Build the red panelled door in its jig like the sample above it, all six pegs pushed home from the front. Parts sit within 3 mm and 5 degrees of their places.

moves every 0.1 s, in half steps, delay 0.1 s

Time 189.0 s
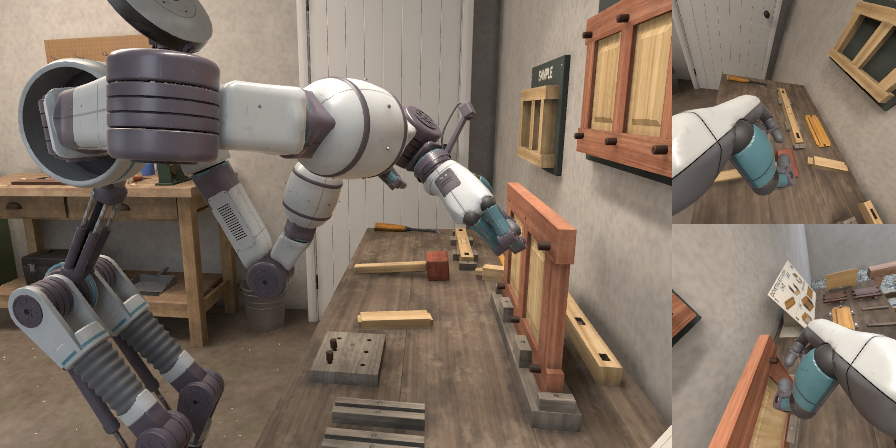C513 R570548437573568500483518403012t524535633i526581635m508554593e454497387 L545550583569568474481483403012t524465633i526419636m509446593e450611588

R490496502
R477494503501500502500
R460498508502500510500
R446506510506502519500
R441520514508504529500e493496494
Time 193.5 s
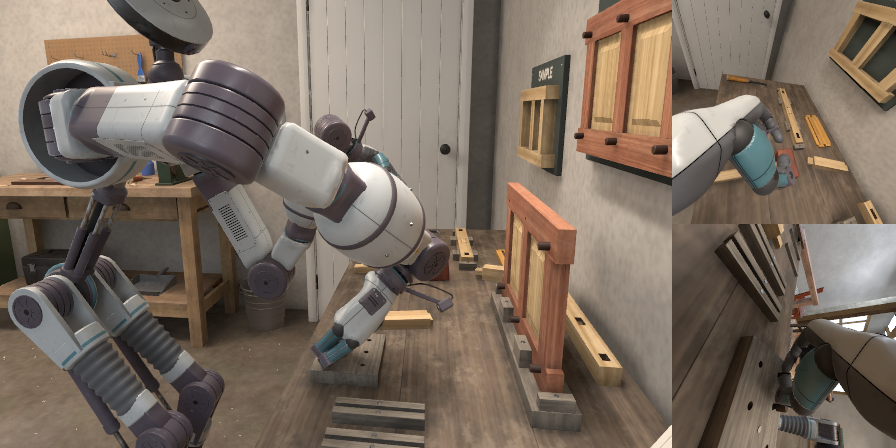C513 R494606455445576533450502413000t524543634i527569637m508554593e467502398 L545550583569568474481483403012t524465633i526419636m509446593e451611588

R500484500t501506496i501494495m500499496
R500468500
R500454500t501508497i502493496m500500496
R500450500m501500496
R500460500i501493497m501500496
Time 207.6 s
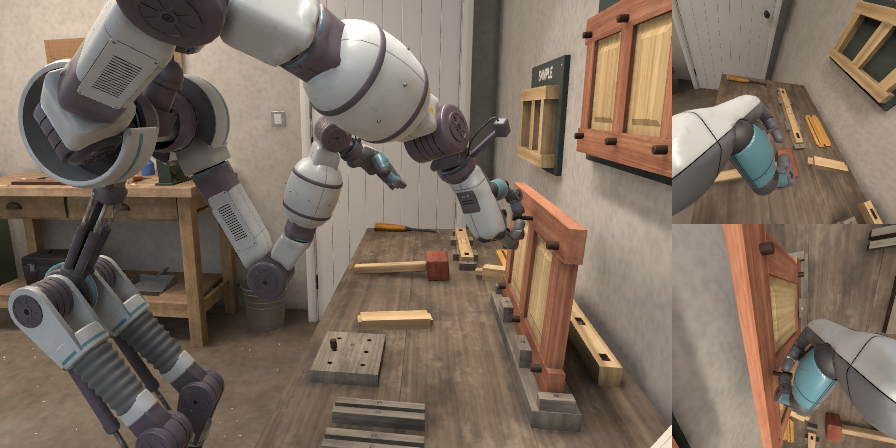C513 R583548476575526561495594466000t525543634i527569636m509556578e457461399 L545550584569568474481483403012t524465633i526419636m509446593e451611588

R482504503499500492500e489514483
R490502502t500498500e490520482
Rt500498500i500501500e496524486
R498502501t500496500i499504500
R487502501t500494499i499509499m500499504e491520484
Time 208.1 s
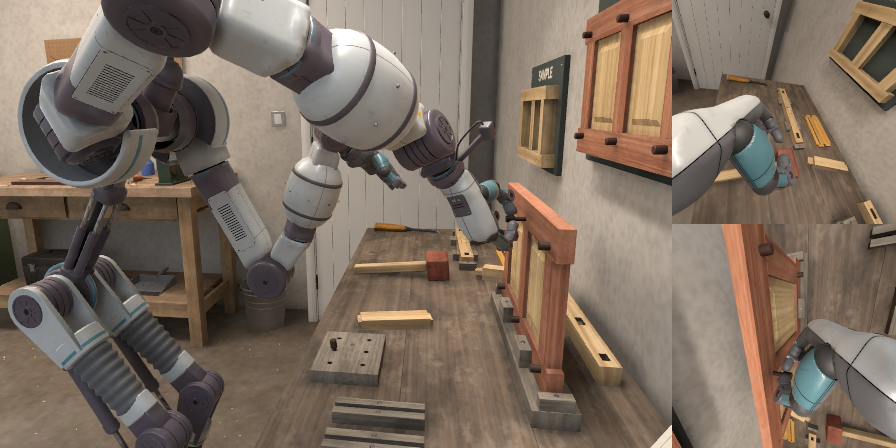C513 R581549477576523560499594466002t525541634i527571637m509556578e455466395 L545550583569568474481483403012t524465633i526419636m509446593e451611588

R478498505t499492499i498510499m500498508e484520478
R470496506t499495499i499507499m500498509
R469490509t499499500m500499509
R478480516m500501507
R493470518
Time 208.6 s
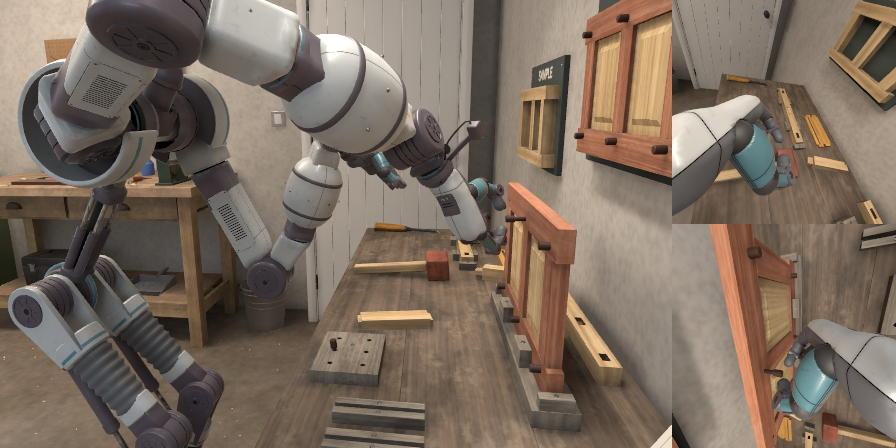C513 R575548478577523560499594466012t524535633i526581635m509553589e451468391 L545550583569568474480483403012t524465633i526419636m509446593e450611588

R505470517t500501500
R513476510m500500501
R520486502
R527492497
R528498495
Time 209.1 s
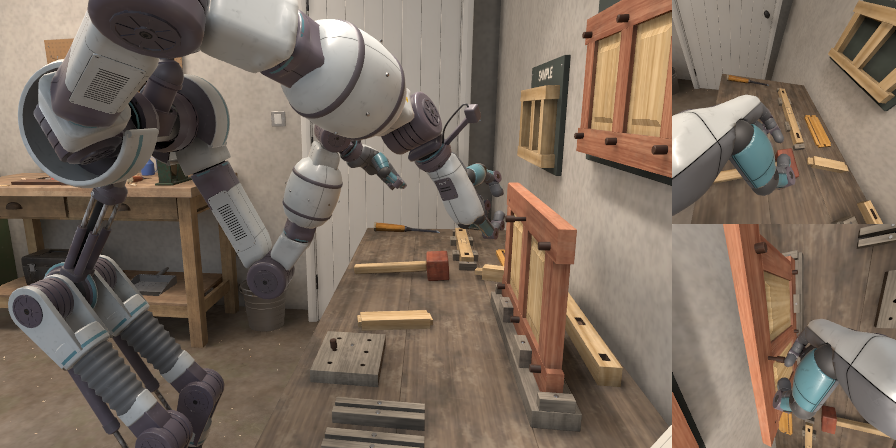C513 R576542481576523560499594466012t524536633i526581635m509554592e452465393 L545550584569568474481483403012t524465633i526419636m509446593e450611588

R526498495e514498513
R524500496e511498511
R527500497i500501501e510500509
R529504496e513504510
R529502496e513502510
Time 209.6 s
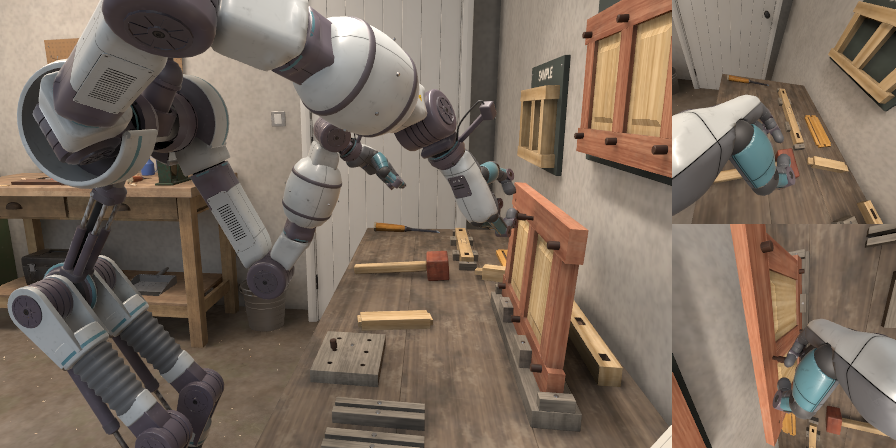C513 R582541480576523560498594466011t524536633i526580634m509554593e455465395 L545550584569568474481483403012t524465633i526419636m509446593e451611588

R525502498e512506508
R519500498i500502502e509504507
R511502500e503502503
R504502500e500500500
R487504501e490498491
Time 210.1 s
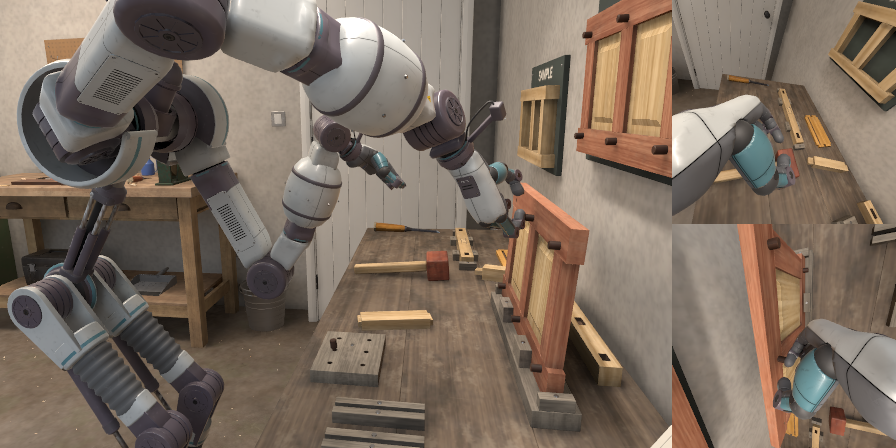C513 R585542480577523560498594466011t524536633i526580635m509554593e457465396 L545550583569568474481483403012t524465633i526419636m509446593e451611587

R469504504e484496487
R458504505e478494483
R458500505i500500499
R473498503i500499499
hold
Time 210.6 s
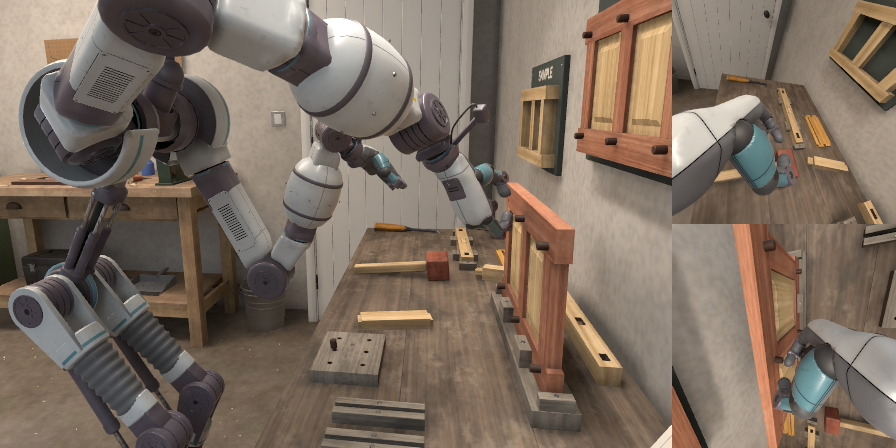C513 R578542480577523560499594466011t524536633i526582636m509554593e453464394 L545550583569568474481483403012t524465633i526419636m509446593e451611588

hold
hold
hold
hold
R490496502
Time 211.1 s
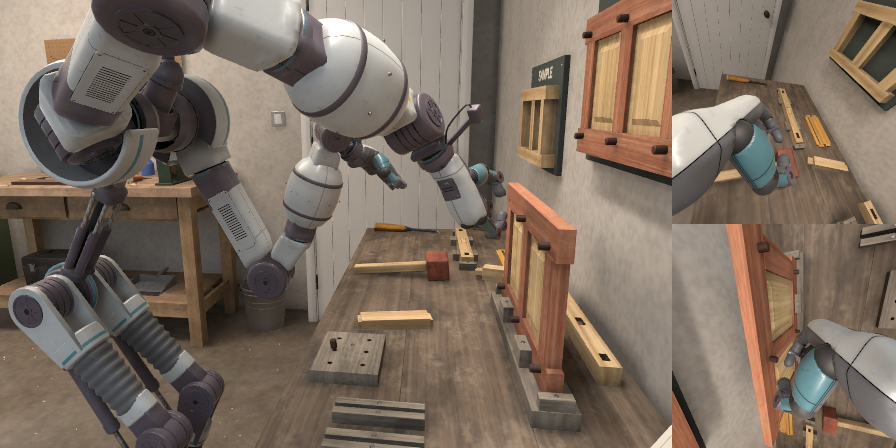C513 R577542481576523560499594466011t524536633i526581635m509554593e453464393 L545551583569568474481483403012t524465633i526419636m509446593e451611588

R479494502501502502500
R464498502505504507500
R451506501508508514500e476516475
R443520498513514521500e477532471
R441534495515518526500
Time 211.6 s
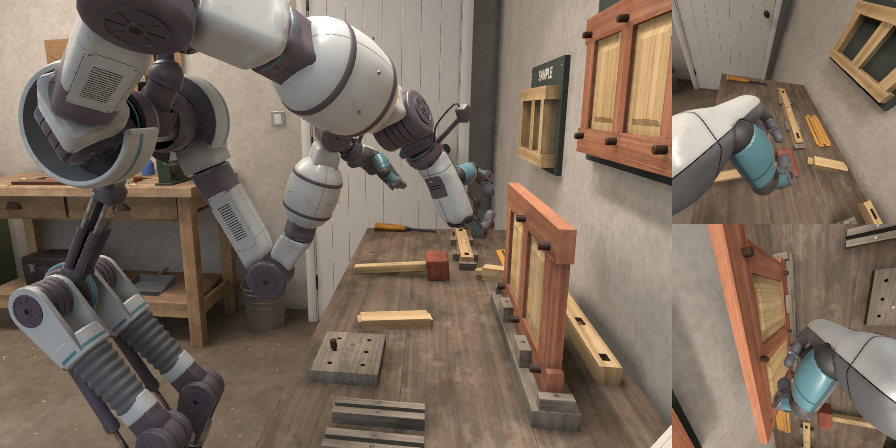C513 R570542481577525559494595469011t524536633i526581635m509554593e449465390 L545550584569568474481483403012t524465633i526419636m509446593e451611588

R442542492517518530500
R445540493517518530500
R443542494517518530500
R442542492518520532500
R442542492520520531500e482516484
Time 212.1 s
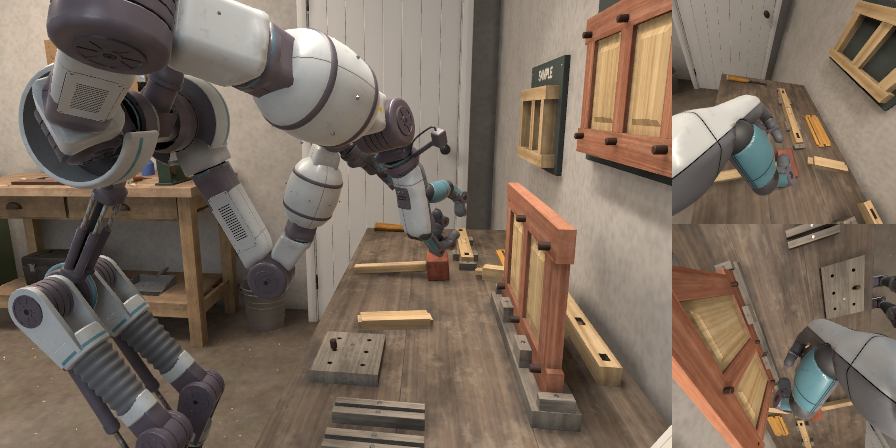C513 R554553479579537549464593488011t524536633i526581635m509554593e443472384 L545550584569568474481483403012t524465633i526419636m509446593e451611587

R442542492520518531500e483516485
R444542491518518532500
R444542491518518532500e480540478
R444542491518518532500e476552473
R443544489518518532500
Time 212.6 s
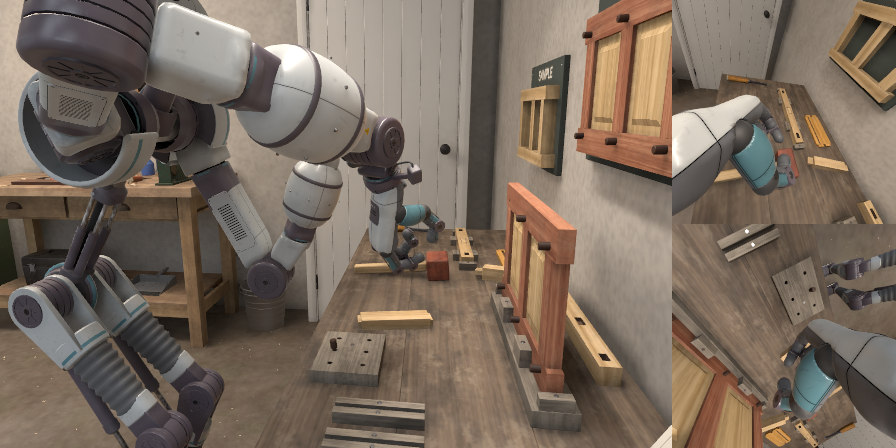C513 R541563477576549543443582508011t524536633i526581635m509554593e439477380 L545550584569568474480483403012t524465633i526419636m509446593e451611587

R443542489518516532500
R444542491518516532500
R444540491518516532500
R445542489520518531500e474530485
R443544489520518531500e474528485
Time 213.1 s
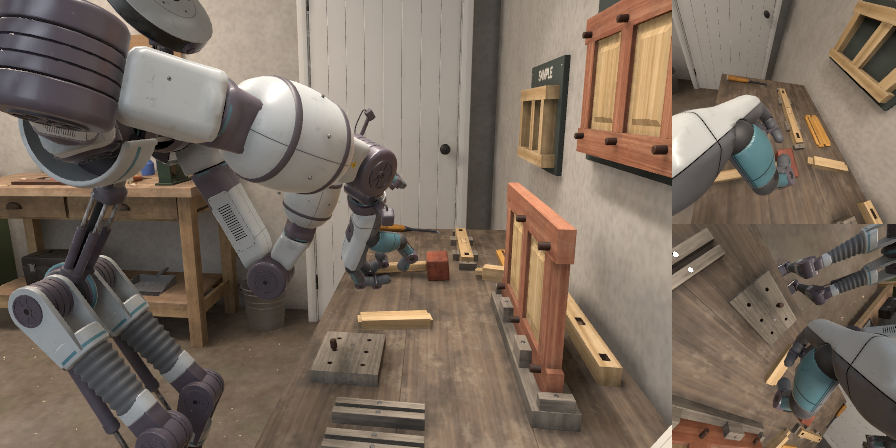C513 R526574474567562541426560530011t524536633i526581635m509554593e433487375 L545550584569568474481483403012t524465633i526419636m509446593e451611588

R445544489520516531500
R443542489520516531500
R445542489520516531500
R443544489520516531500e470532487
R445544489520516531500
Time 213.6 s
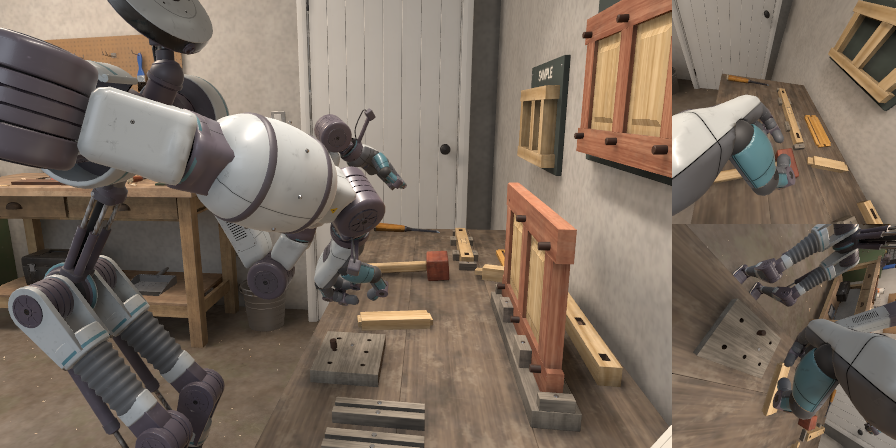C513 R509587471554572543420529552011t524536633i526581635m509554593e423497370 L545550583569568474480483403012t524465633i526419636m509446593e451611587

R446542490519514529500e467546488
R450538489518514527500e462550488
R461532490514510522500
R475522493508508514500
R488510498505504507500
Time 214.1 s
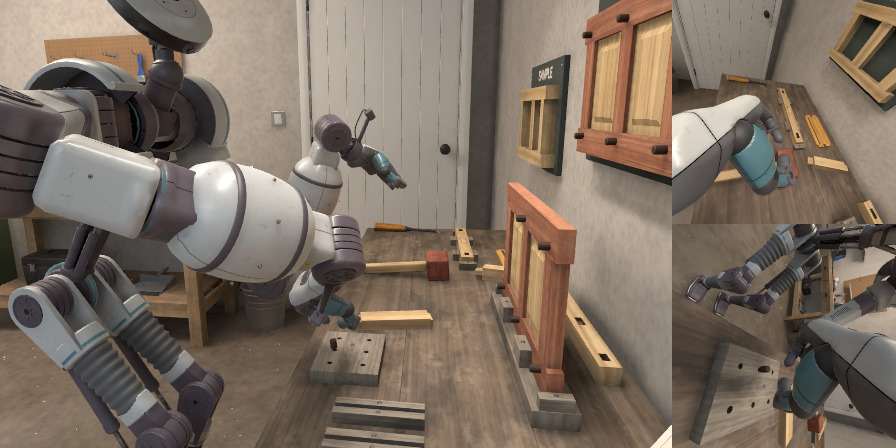C513 R497596469542577549423502564011t524536633i526581635m509554593e416506367 L545550583569568474480483403012t524465633i526419636m509446593e450611588

hold
hold
hold
R501510497
R505522496499500498500
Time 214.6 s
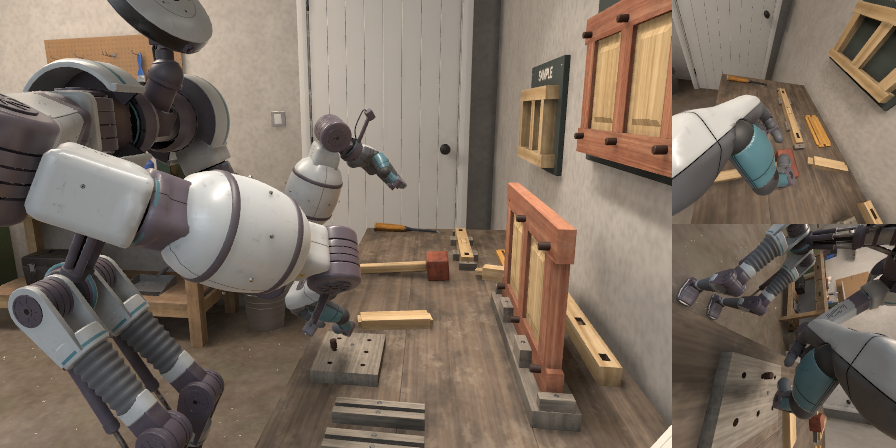C513 R496598469542577549424500565011t524536633i526581635m509554593e415506367 L545550583569568474481483403012t524465633i526419636m509446593e451611588

R505532496498500496500
R505532496t500501500i500498500
R501530497t500504500i500495500
R500522500
R498512501i501495500
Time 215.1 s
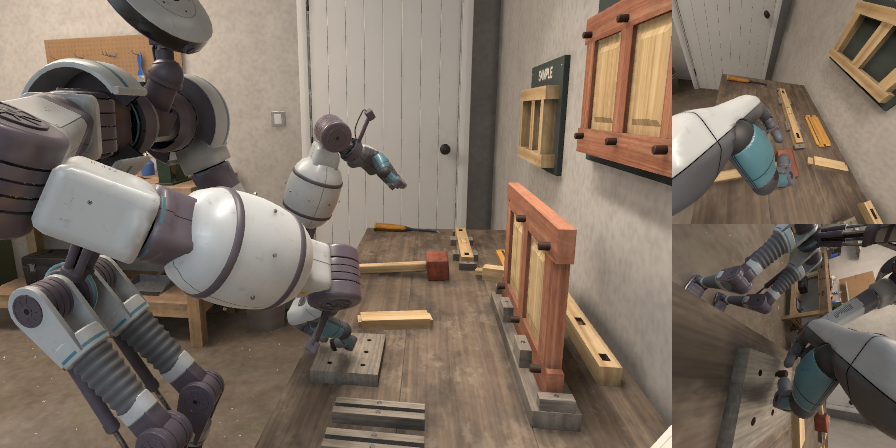C513 R497604468543576549424502565008t524538633i526578635m509554593e416509368 L545550583569568474481483403012t524465633i526419636m509446593e451611588

R500504500t500502500i501495500
Rt500502500i501495500
Rt500503500i501495500
Rt500504500i500495500
Rt500504500i500495500
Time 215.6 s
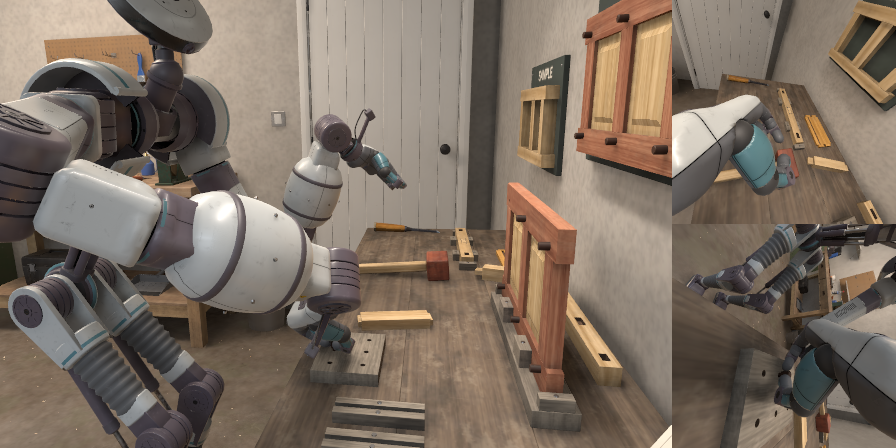C513 R497605468543576549424502565000t524542634i528570636m509554593e417510368 L545550583569568474481483403012t524465633i526419636m509446593e451611588

Rt500499500i500499500
Rt500502498i500497498m500500499
R500492500t501504497i501495497m500500496
R500482500t501507497i501494497e490506498
R500466500m500500496e485500495
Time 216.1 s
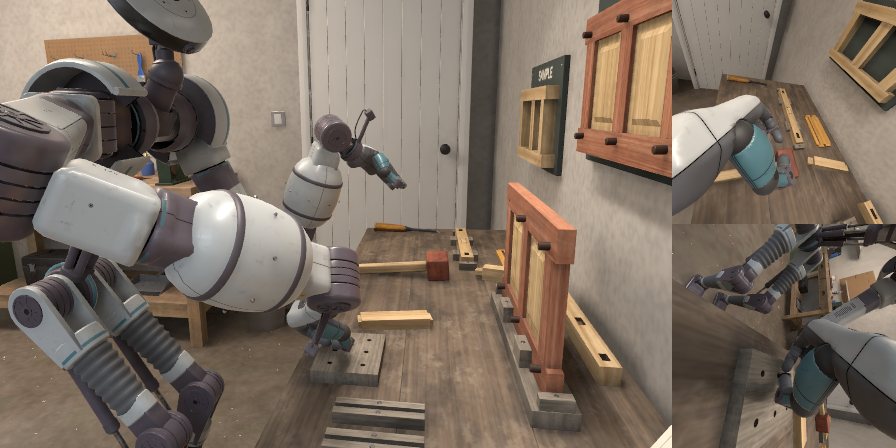C513 R497604468543576549424502565000t524542633i527569636m509554590e417510368 L545551583569568474481483403012t524465633i526419636m509446593e450611588

R500454500t500508497i501493497m500500496e485492495
R503452501t501508497m500500496e487482495
R501462502m500500496
R501480502
R500492500m500500496
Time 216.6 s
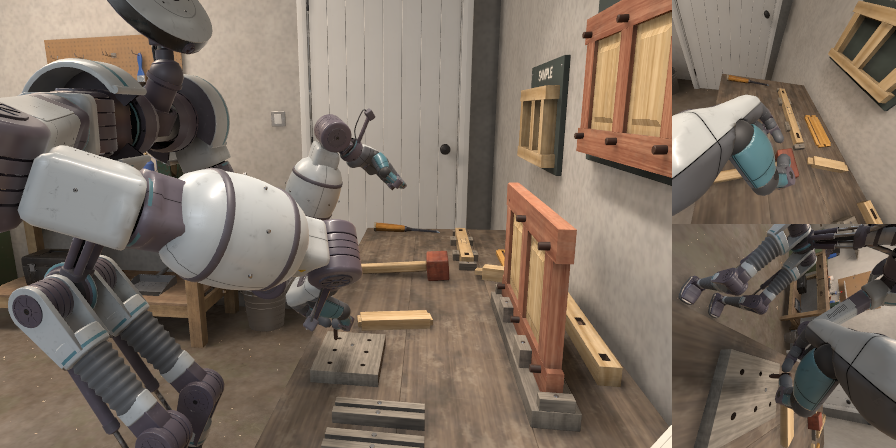C513 R497594468543576548424502565000t523542634i527569636m509555584e413508367 L545550584569568474481483403012t524465633i526419636m509446593e451611588

hold
Rm500500496
R503500501t502509496i502492495m500501497
R509494507499498494500t502511495i502490494
R520488516497498488500
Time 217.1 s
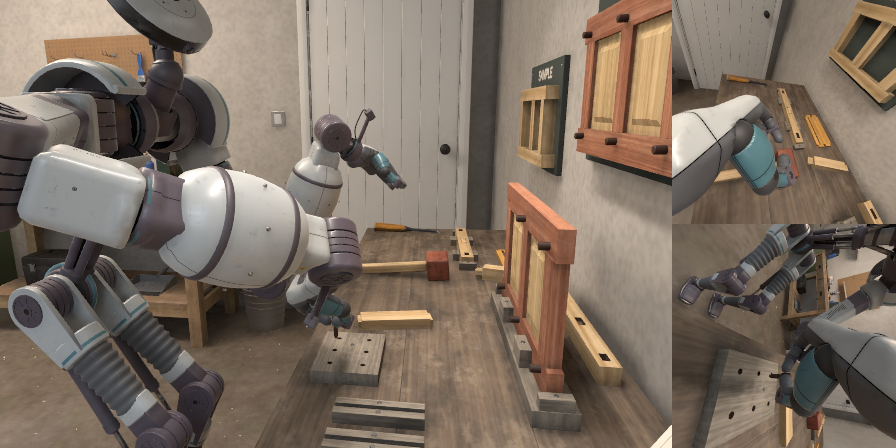C513 R498594469544576549423503564000t523542634i527569636m509555579e413508367 L545550583569568474481483403012t524465633i526419636m509446593e451611588

R536478528495498478500t502512495i502489494
R551470539493498473500
R559466547492496466500e540484513
R562466550491496463500e543480514
R565464551491496463500e543482514
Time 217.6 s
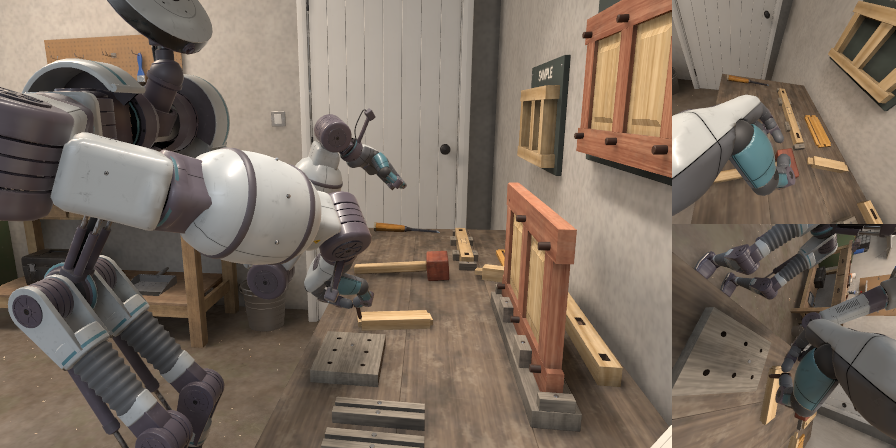C513 R509587477558567546424522562000t523542634i528569636m509556579e419506368 L545551583569568474481483403012t524465633i526419636m509446593e451611588

R565462551491496463500e546478517
R566462548493496462500e548480521
R566464548493496462500e548474521
R567464550491496463500e551476524
R567464550491498463500e556474530
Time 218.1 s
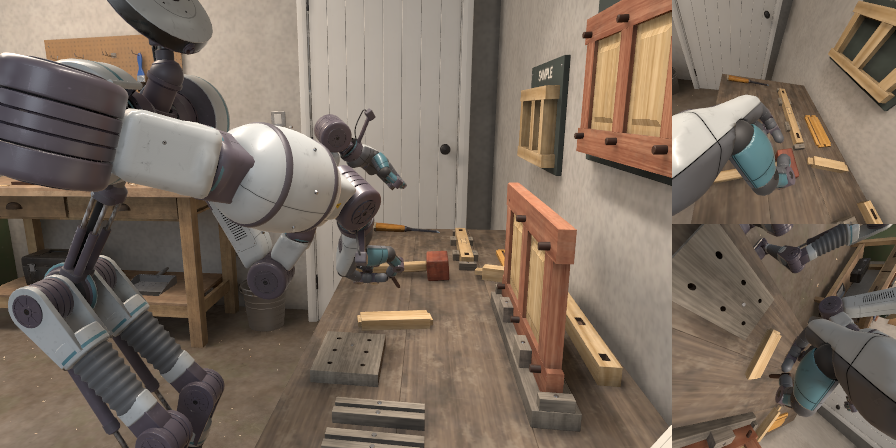C513 R528576491576547544436553555000t523543634i528569636m509556579e434499374 L545551583569568474481483403012t524465633i526419636m509446593e451611588

R567464550491498463500e554472529
R566466548490496461500e556474535
R566466548492496460500e554478536
R566468548493496462500e552492535
R568466547491498463500e549516534
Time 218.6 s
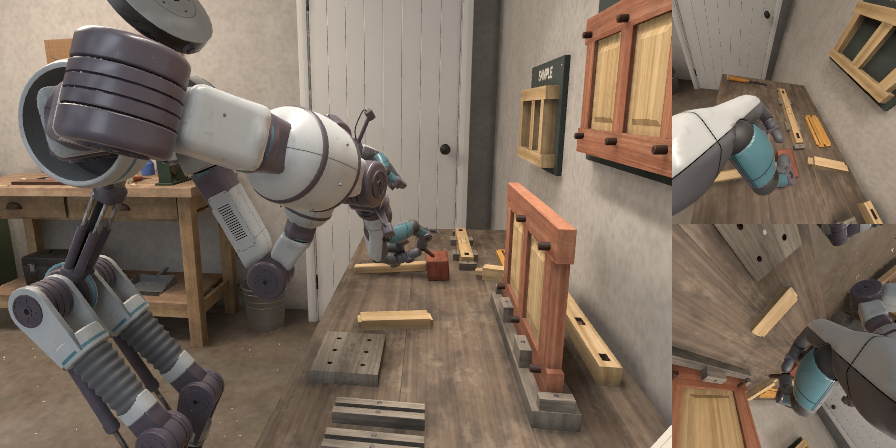C513 R546566503587523544455575548000t523543634i528569636m509556579e448494383 L545551583569568474481483403012t524465633i526419636m509446593e451611588

R570464548491498463500
R570466546491498463500
R570468546491496463500
R570468546490496461500
R570468546493498462500
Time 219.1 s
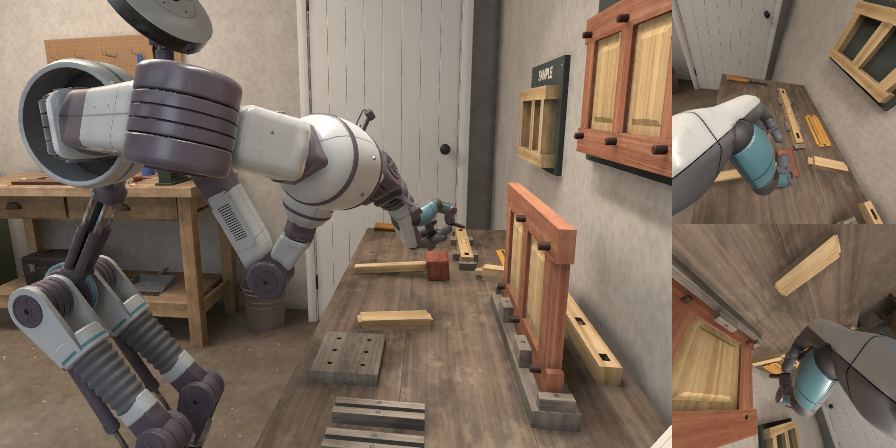C513 R564556516588499547480590540000t523542634i528569636m509556579e460503391 L545550583569568474481483403012t524465633i526419636m509446593e451611588

R569470545493498464500
R568472538492498466500
R563480525494498475500
R556488513497500484500
R541494500
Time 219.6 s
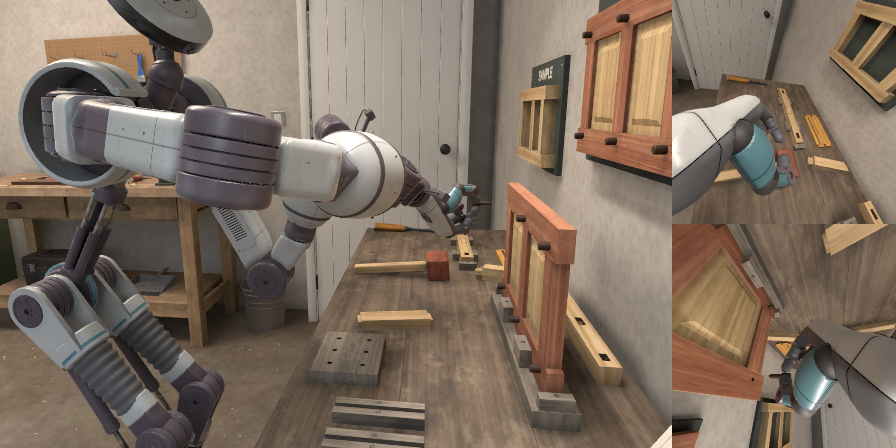C513 R578549524585481549501594535000t523542634i528569636m509556579e468512399 L545551584569568474481483403012t524465633i526419636m509446593e451611588

R527498497t504511495
R513500495
R506500498
hold
hold
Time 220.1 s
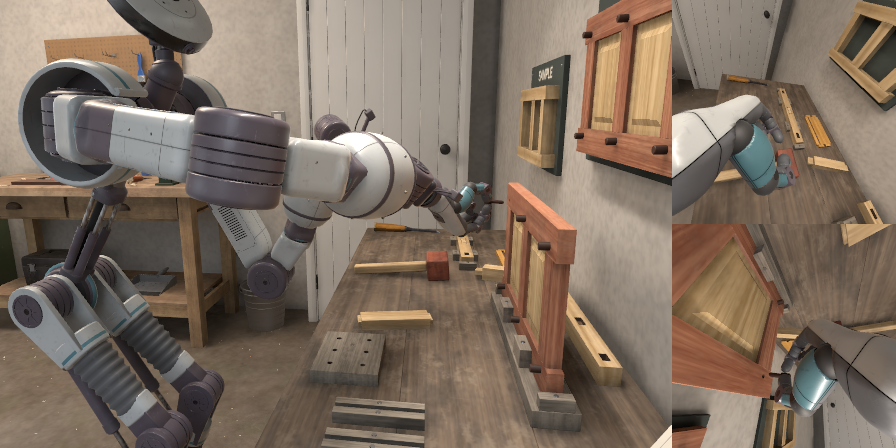C513 R583549524585479549503594535000t525542634i528569636m509556579e470512402 L545550583569568474481483403012t524465633i526419636m509446593e451611588

R504502498498500496500
R506502499499500492500
R508502499497500488500
R511502500497500488500
R513500499499500492500
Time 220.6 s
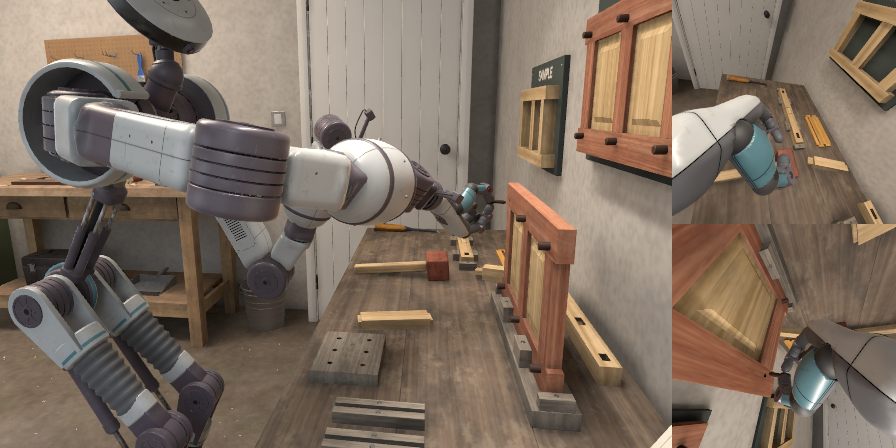C513 R585549524583475549509594533000t525542634i528569636m509556579e470515402 L545551583569568474481483403012t524465633i526419636m509446593e451611588

R511500500500500496500
R510498498
R508500499
hold
hold
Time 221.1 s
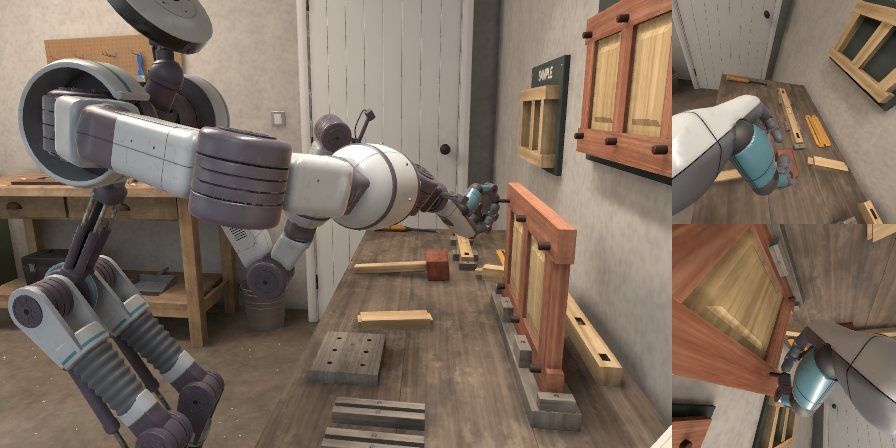C513 R587548524583473549511594533000t525542634i528569636m509556579e470518403 L545550583569568474481483403012t524465633i526419636m509446593e451611588

hold
R506500499501500502500
R510498498502500504500
R514498498500500504500
R516498496501500506500t502512494
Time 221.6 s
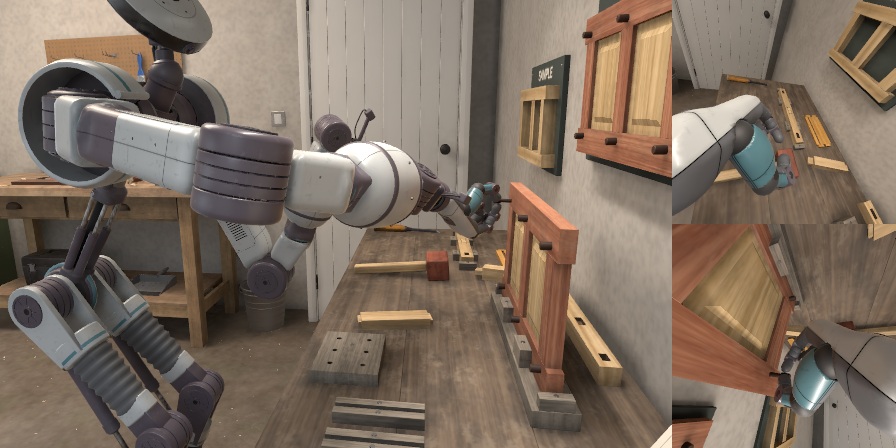C513 R589548523583474549510594534000t525542634i528569636m509556579e471516403 L545550583569568474481483403012t524465633i526419636m509446593e451611588

R516496496501500506500
R514496496
hold
hold
hold
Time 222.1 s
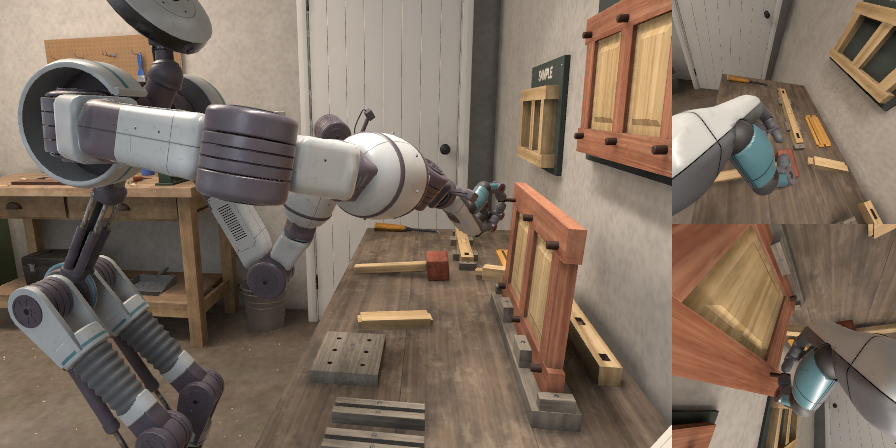C513 R591548523584476549507594534000t525542634i528569636m509556579e472512404 L545550584569568474481483403012t524465633i526419636m509446593e451611588

R507500497
hold
R509500496
R506500499501500502500
hold
hold
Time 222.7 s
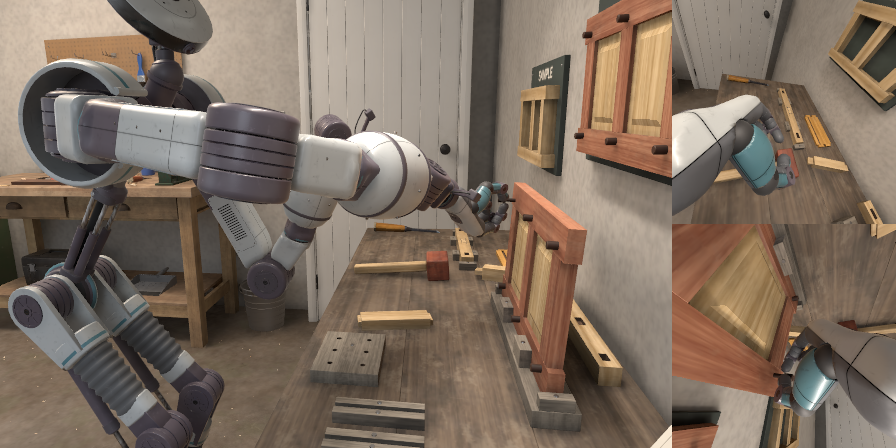C513 R592548523584476549506594534000t525542634i528569636m509556579e473510405 L545550583569568474481483403012t524465633i526419636m509446593e451611587

hold
R493504503498500494500t501506497i501495497
R484506504498500490500t500499500i500499500
R484506503499500492500i500501500
R491502499t500499500
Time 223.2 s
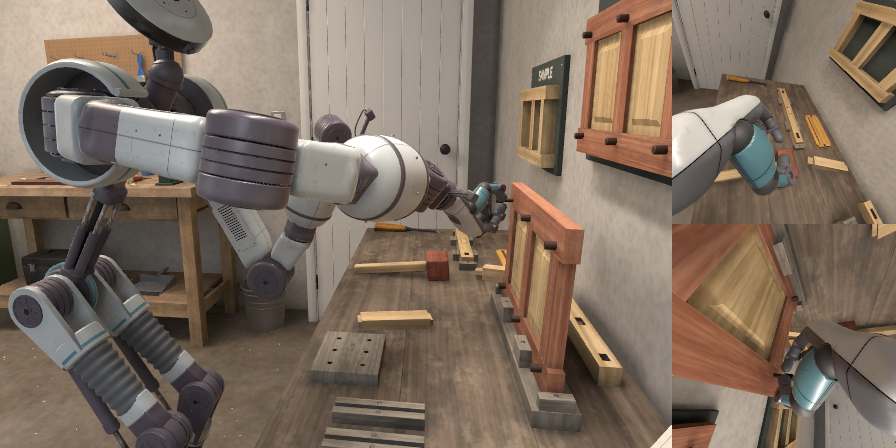C513 R590548523583474549510594533000t525541634i528568636m509556579e471516404 L545551583569568474481483403012t524465633i526419636m509446593e451611588

Rt500499500i500502500
R498500501t500497500i499505500m500499503
R498500501t500495499i499509499m500499506
R496500500t499492500i498511499m500500507
R486502502t500495499m500500508
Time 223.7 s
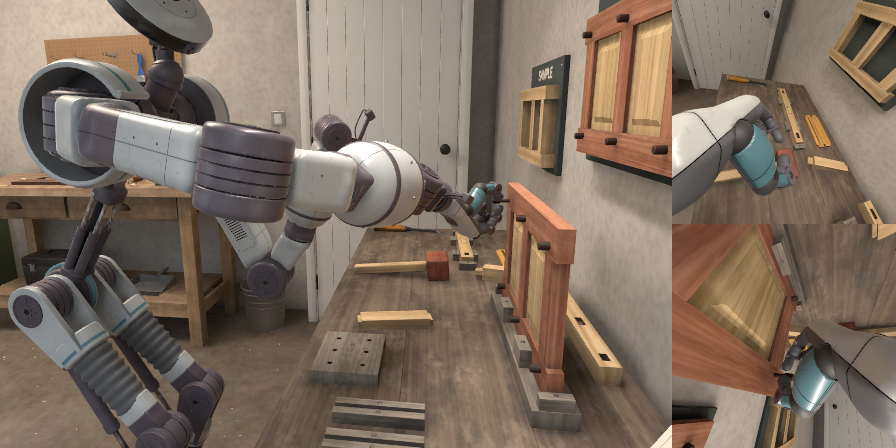C513 R589548523583473549511594533005t525539634i527574636m509555581e471516403 L545550584569568474481483403012t524465633i526419636m509446593e451611588

R476500504t499498500i499504500m500500507
R470500506t500501499m500500506
R470498506t500502500
R482500503m500500502
hold
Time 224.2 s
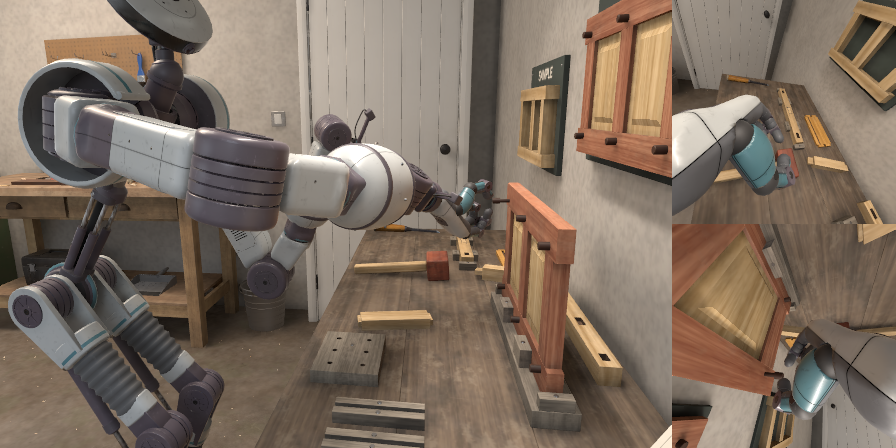C513 R584548524583473549511594533012t524535633i526581635m509555592e469518401 L545550583569568474481483403012t524465633i526419636m509446593e451611588

hold
hold
R500490500
R499478498
R501466497
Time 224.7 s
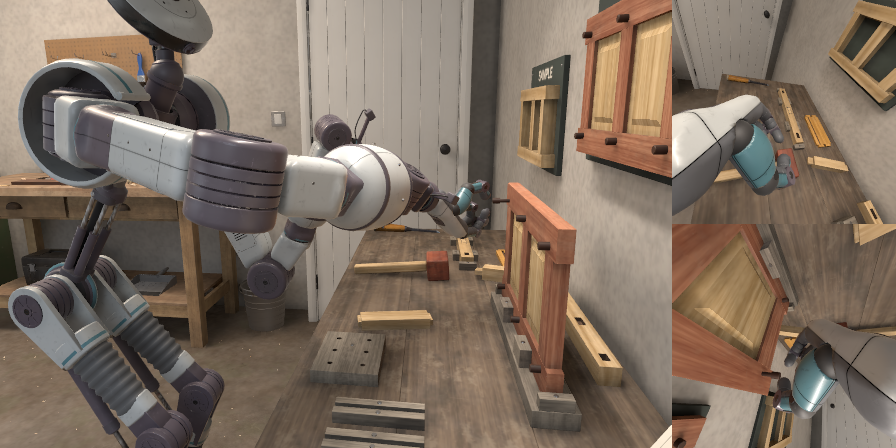C513 R583547524583473549511594533011t524536633i526581635m509554592e469517401 L545551583569568474481483403012t524465633i526419636m509446593e451611588

R503466497
R507474497
R511486495
R514492496
R515494494
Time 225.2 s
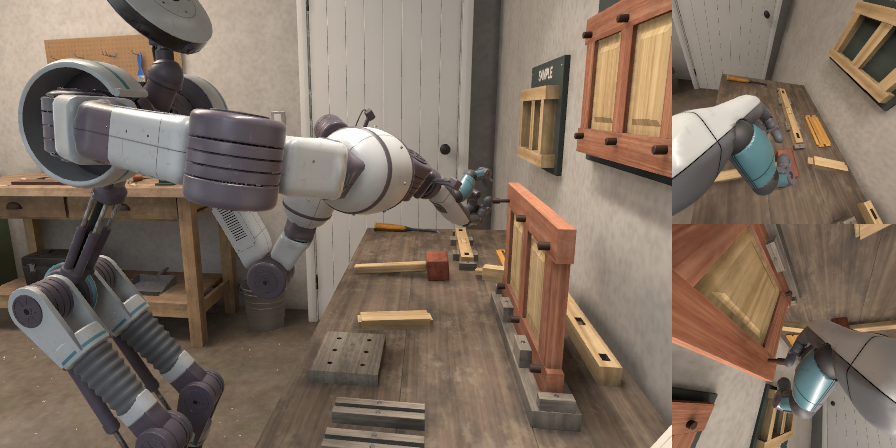C513 R584541523583473549511594533011t524536633i526581635m509554592e469511401 L545550583569568474481483403012t524465633i526419636m509446593e451611588

R515496494i500499500
R512496493
R511498495
R513498495
R517500495
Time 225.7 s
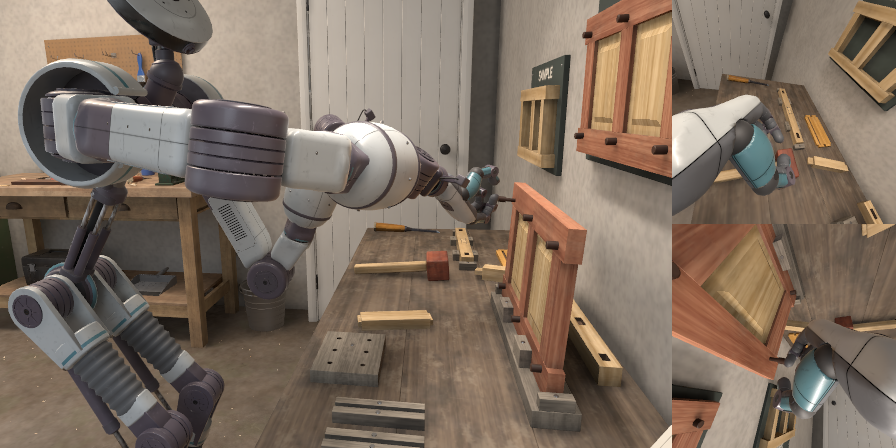C513 R587540522583473550511594533010t524536634i526580635m509554592e470509401 L545550583569568474481483403012t524465633i526419636m509446593e451611588

R522500495i500501501
R524500496i500502502
R527500497
R528500499
R528500499i500503502
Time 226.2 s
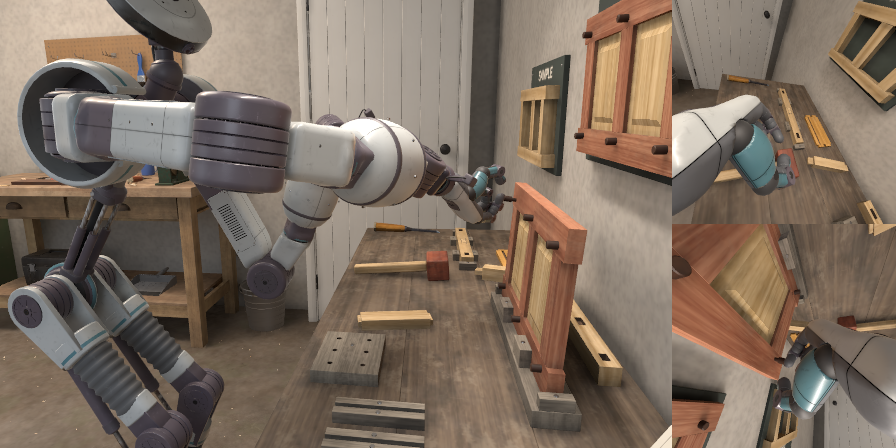C513 R590540521583473550510594533010t524536634i526579635m509554592e471507402 L545550583569568474481483403012t524465633i526419636m509446593e451611588

R523502499
R518500497
R512500497
R502502499i499504503e493526494
R486504502e489534489
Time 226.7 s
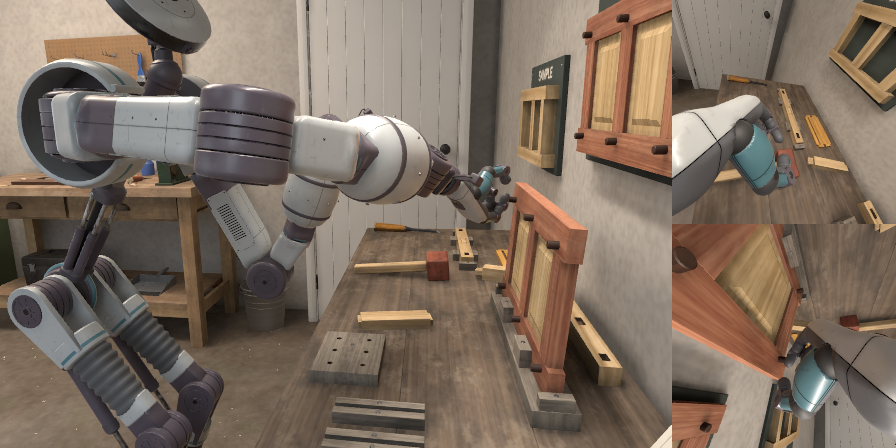C513 R592540522583474550510594533011t524536634i526580635m509554592e472507404 L545550584569568474481483403012t524465633i526419636m509446593e451611588

R470506502e485532485
R461504506e485524485
R463502505i501498499e486522487
R476500504501500497500i501498498e490514491
Re497506497
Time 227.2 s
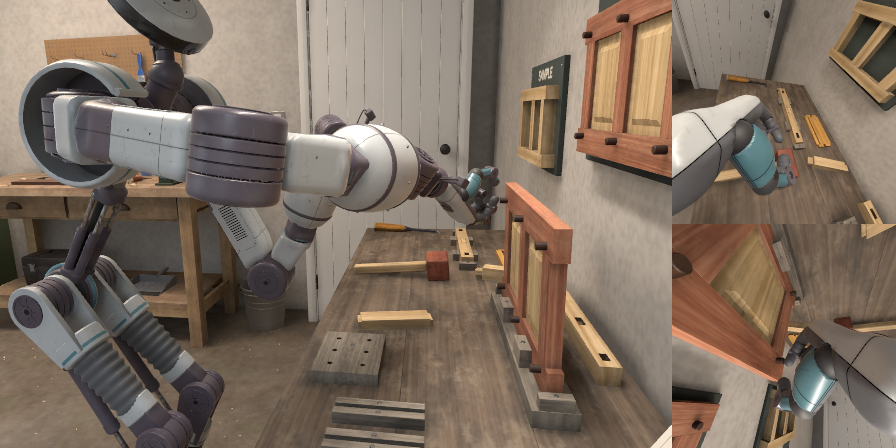C513 R585541522583473549511594533012t524536633i526582637m509554592e469512400 L545550583569568474481483403012t524465633i526419636m509446593e451611587

Ri500499499
hold
hold
R500500500
hold
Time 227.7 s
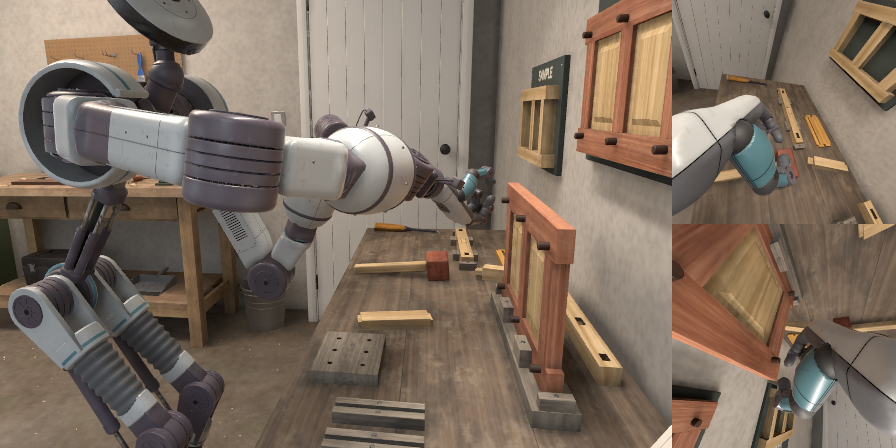C513 R585541522583472549511594533011t524536634i526581635m509554592e469513400 L545550583569568474481483403012t524465633i526419636m509446593e451611587

R498500501
R492496501
R479486502t500497500i500502500
R460468502t500494500i499505500
R442452501t500491500i499509500
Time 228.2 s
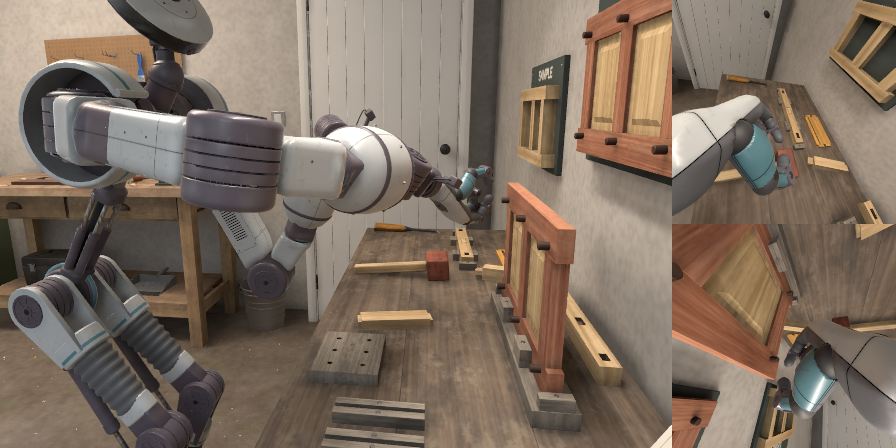C513 R583540523583472549511594533012t524536633i526581635m509554592e468512399 L545551583569568474481483403012t524465633i526419636m509446593e451611588

R428442498t499490501i498510501
R415444495t498489507i498511507
R404458493t497488512i498508510
R397474492t497492511i497507511
R397488492t498495508i498504507
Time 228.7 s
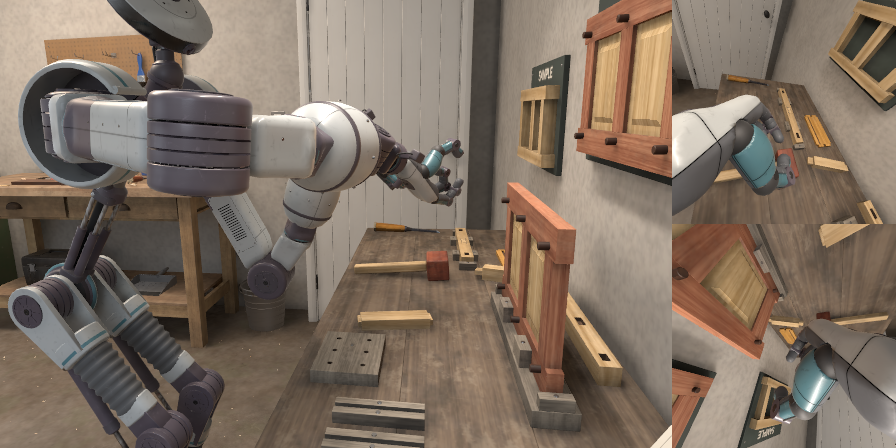C513 R561527522583473549511594533037t522518642i523597644m509554592e458507389 L545550584569568474480483403012t524465633i526419636m509446593e451611587

R403496491
R423498493t499501501i500501501
R448498496t500502499
R475500498t501499500
hold
